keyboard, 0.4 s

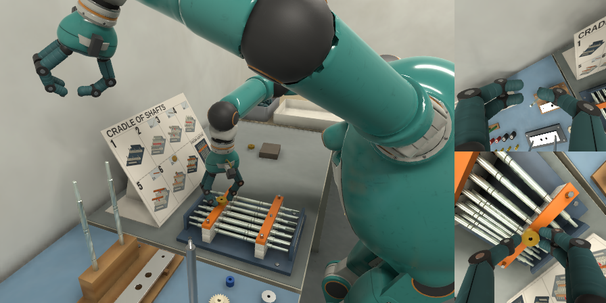R -11 469 681, -1 100 1, -94 -1 -35, 27, tips 0 -23 145, 12 22 146, -12 21 146. L -281 143 532, -51 86 10, 71 35 61, 19, tips 0 18 129, 12 -17 131, -12 -17 130. Base. Camera 554, 0 43 90, 100 -1 0

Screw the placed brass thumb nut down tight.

R> x23 thumb 0 24 -12 index 0 -24 -9 middle 0 -23 -8
